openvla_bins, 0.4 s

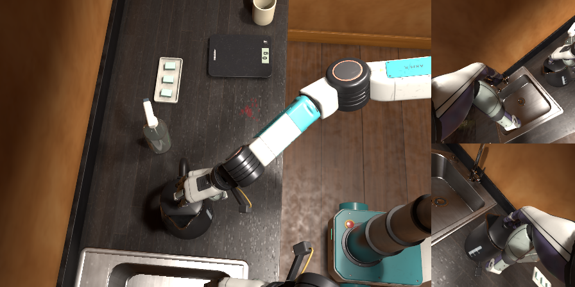R -37 147 1153, 2 34 94, -99 15 -4, 93, tips 15 -10 122, 21 103 119, 4 106 123, -13 105 119, -28 102 98. L 40 277 829, 2 34 94, 100 7 -5, 93, tips 15 10 122, 21 -103 119, 4 -105 123, -13 -106 119, -28 -101 98. Camera 1370, -2 -34 -94

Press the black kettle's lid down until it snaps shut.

128 132 134 128 128 128 255 128 128 128 128 128 128 128 127 128 128 128 128 128 128 128 128 128 128 128 128 128 255 128 128 128 128 128 128 128 128 128 128 128 128 128 128 128
